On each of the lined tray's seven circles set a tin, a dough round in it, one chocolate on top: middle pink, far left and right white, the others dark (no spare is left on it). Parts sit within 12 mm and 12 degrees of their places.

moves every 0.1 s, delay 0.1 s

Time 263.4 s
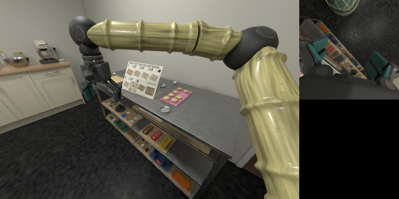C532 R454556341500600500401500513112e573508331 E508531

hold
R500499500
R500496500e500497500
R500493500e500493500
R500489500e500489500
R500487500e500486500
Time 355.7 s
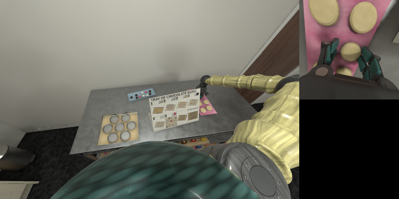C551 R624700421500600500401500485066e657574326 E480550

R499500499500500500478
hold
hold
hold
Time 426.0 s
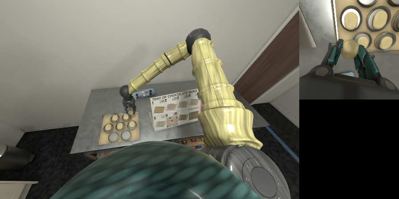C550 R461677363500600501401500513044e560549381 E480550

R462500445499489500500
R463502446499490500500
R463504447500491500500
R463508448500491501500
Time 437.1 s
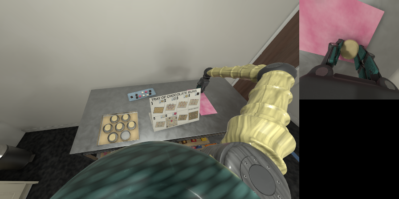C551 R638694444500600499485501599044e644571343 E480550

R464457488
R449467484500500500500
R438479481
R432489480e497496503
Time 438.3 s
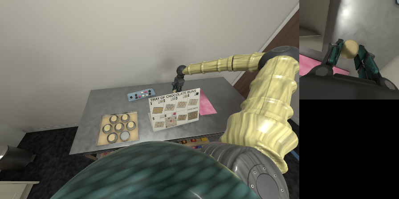C551 R563677422500600500466500594044e635556348 E480550

R439501481499485501500
R440502482499484501500e472499521
R441502482500483501500
R443503482500483501500
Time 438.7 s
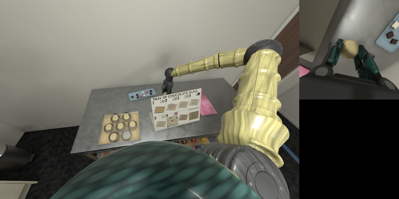C550 R541677415501600500445501584044e627553360 E480550

R439500481500482501500
R435499479500482500500
R435498476500482500500
R438499472500482500500
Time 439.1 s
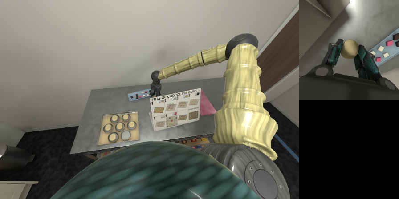C550 R513678407501600500425501566044e606551369 E480550

R444499466500482501500e460500515
R450500461499482501500e461501513
R454500455500482501500e464498510
R457499449500482501500e464497508
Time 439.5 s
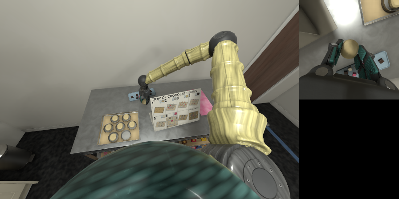C550 R489678391501600500410501543044e587550377 E480550

R463499444500483500500e466497507
R470499442500484500500
R474500440499484500500
R474500440499484500500
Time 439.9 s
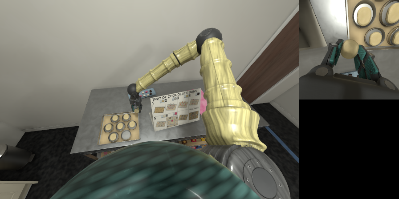C550 R474677367501600500402501519044e572549380 E480550

R473501439499486500500
R474502439500487501500e457505503
R475506441500488501500e454510502
R477511443499489500500e449515500
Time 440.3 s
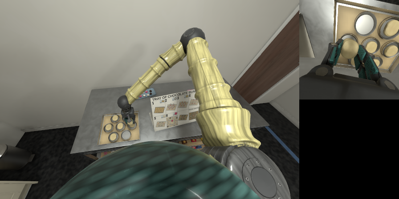C550 R463678341500600501400500497044e554549382 E480550

R480516452499492500500
R486518468500495500500
R493515482499497500500
R498507494499498501500
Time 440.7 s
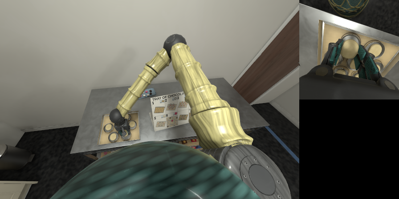C550 R456685323501600500401501486044e534555381 E480550

hold
hold
hold
hold
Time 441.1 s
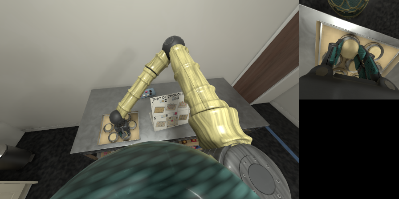C550 R455686322500600500401500485044e532557381 E480550

hold
R501500502
hold
hold
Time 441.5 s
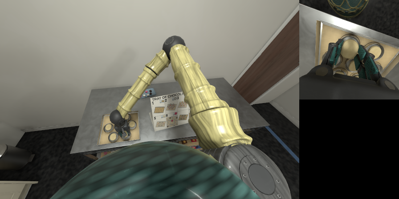C550 R456686323500600500401500485044e533557381 E480550

hold
R499511501500501500500
R498522503
R498522503501501499500
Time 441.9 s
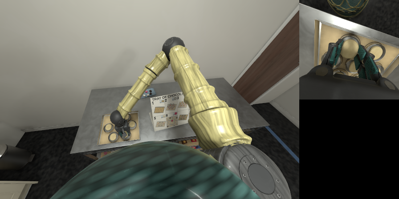C550 R455689323500600500401500486044e532558382 E480550

R499516501
R500508500
hold
hold
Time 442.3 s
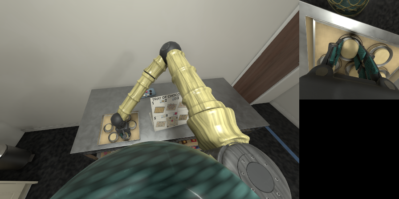C550 R455695324501600500401501487044e529563382 E480550

R500500500500500501518
hold
hold
hold
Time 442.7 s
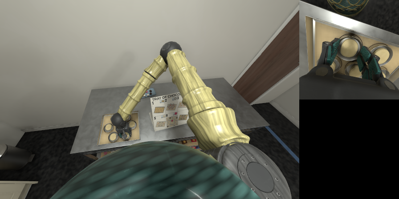C550 R455695324500600500401500486062e530563382 E480550

R500494500e505499501
R500483500
R501470507500500501500
R502459517501500501500
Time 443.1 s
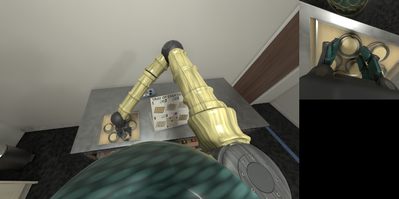C550 R455690324500600500401500486062e532562382 E480550

R504461531502501500500
R505473548504501500500e531474498
R506487559504501500500e531485499
R507495562505502500500e528491500
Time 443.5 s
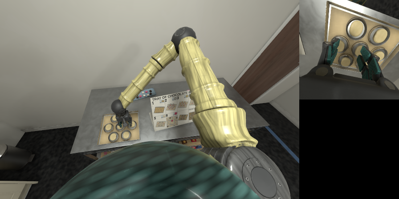C550 R457676341499600505401499487062e543548381 E480550

R506498562506502501500
R506500561506502501500
R507501561506502500500
R507500563507502500500
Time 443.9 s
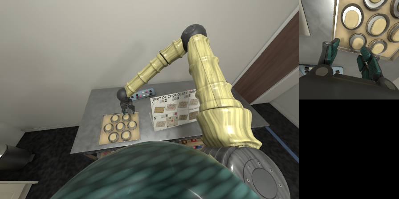C550 R460676368498599512400499490062e553545381 E480550

R507500562507502501500e514503500
R506500562507502501500
R507500562507502500500
R506500562507501500500
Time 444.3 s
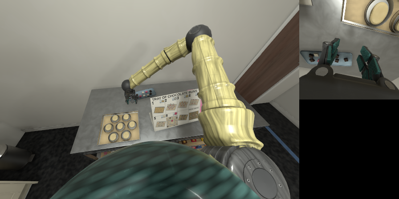C550 R463676395498598521400499493062e559546381 E480550

R506501562507501500500
R506501562506502500500e502510502
R506506559506502501500
R506516556505501501500
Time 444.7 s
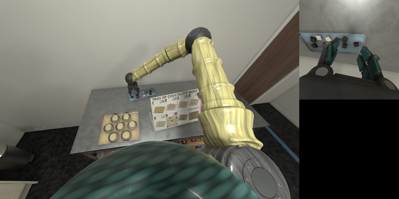C550 R466676422498596529400500496062e560548381 E480550

R504522544504501500500
R502524526503501500500
R500518511
R499508503
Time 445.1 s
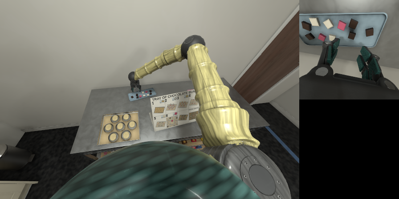C550 R468686438499595533400500497062e557556383 E480550

hold
hold
hold
hold
R500500499
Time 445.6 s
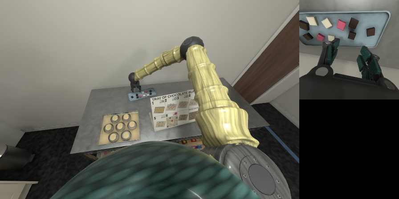C550 R468686438498594533400499497062e556558383 E480550

hold
hold
R499500499
hold
hold
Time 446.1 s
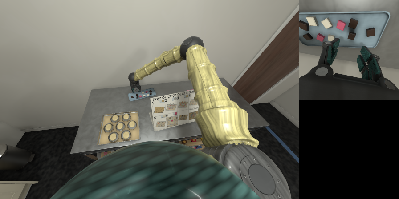C550 R467687438498594533400499497062e556558383 E480550

R500513501501500500473
R501525502501501499500
R501527502
R500519502
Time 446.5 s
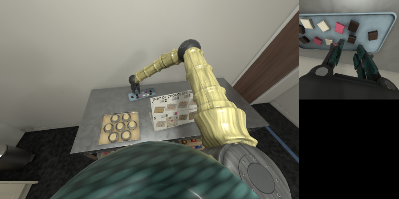C550 R468693439500594534400500498035e554561383 E480550

R500510500
hold
hold
hold
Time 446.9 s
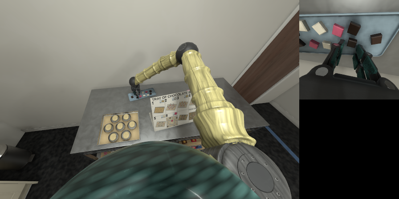C550 R468697439499594534400500498035e552565384 E480550

R499500500500500500483
hold
hold
hold
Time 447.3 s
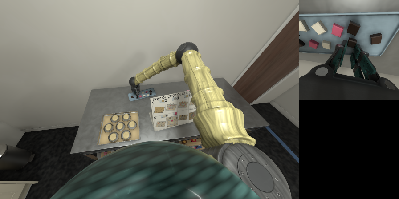C550 R468697439499594534400500498021e552565384 E480550

R500497499
R500487499
R498475496
R490464484500500501500e508476497
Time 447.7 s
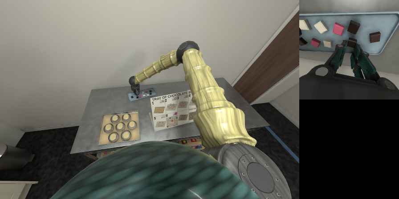C550 R468694439499594534400500498021e553563383 E480550

R482462470500499500500e502476497
R474474457500498499500e491479497
R469489448500498500500
R466499443500497500500
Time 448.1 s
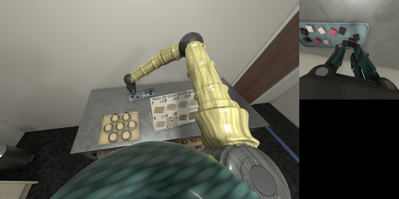C550 R459681424498594535400499496021e553553383 E480550

R466500444499497500500
R466500444499497500500
R466500443499497500500e468500497
R466500443500497499500e466501496
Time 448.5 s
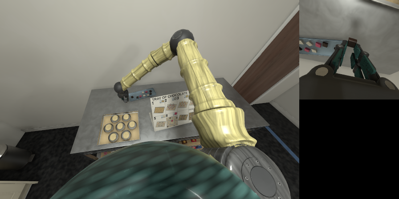C550 R444681400496594535400499491021e541550381 E480550

R466500444500497500500
R467502445
R469503448499498500500
R476506459
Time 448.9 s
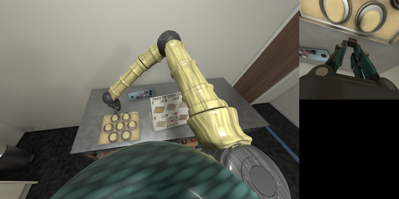C550 R430681376495594535401499488021e525551379 E480550

R484508473e479510496
R492506486
R498502495500499500500
hold
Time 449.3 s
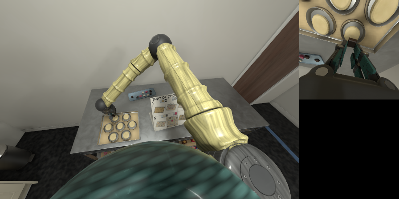C550 R424684365495594534401500487021e515554377 E480550

R500499500
hold
hold
R500499501
R500499501
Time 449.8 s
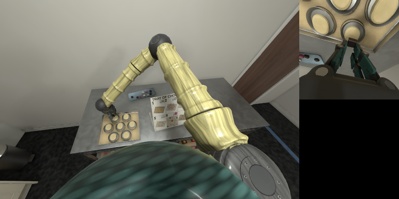C550 R424683366495594534401500486021e515553377 E480550

hold
hold
R501510500
R501519499
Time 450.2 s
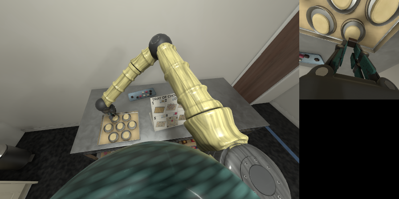C550 R424684366495594534401500486021e515553377 E480550

R500519499
R500514499
R501507499
hold
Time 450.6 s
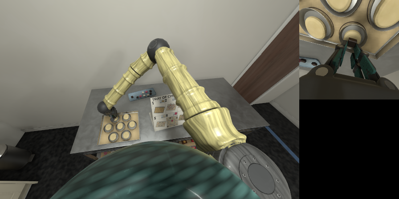C550 R425691366495594534401500486021e513558377 E480550

hold
hold
R499500500499500500525
hold
hold
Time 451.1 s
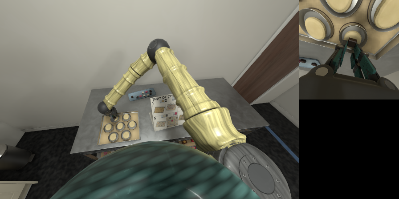C550 R425691366495594534401500486021e513559377 E480550

hold
R500498500
R501489502
R504479507
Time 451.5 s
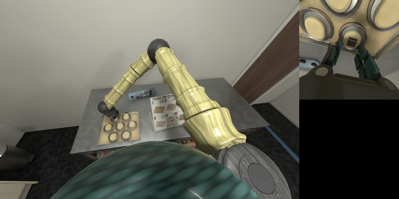C550 R424691366495594533401500486046e514558377 E480550

R511476522501498500500e523482504
R519479539500495500500e534483506
R524488551500491500500e540488507
R526496556500489500500e541495507
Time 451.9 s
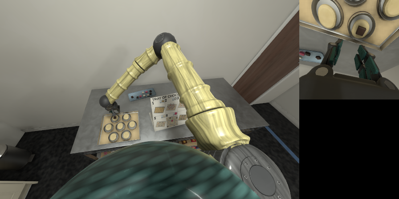C550 R429682375494594534402500482046e523551379 E480550

R526500556500488500500e539498506
R526499556500487500500e536497504
R526499555500486500500e534499503
R526500555500487500500e532504503
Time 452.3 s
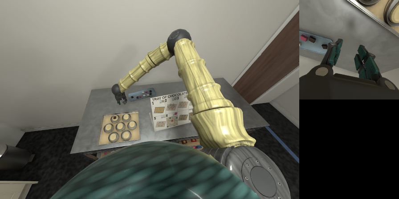C550 R440681399488594532406500465046e539550381 E480550

R525503555500488500500e529509503
R523507550501490500500
R518510538501493500500
R512511524501496500500
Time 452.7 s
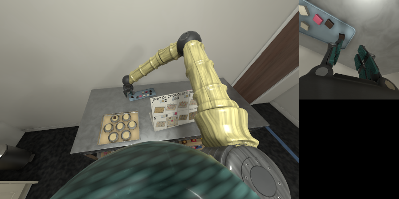C550 R451683423483594529414500448046e551553382 E480550

R505508510
hold
R499499500500500500500
hold
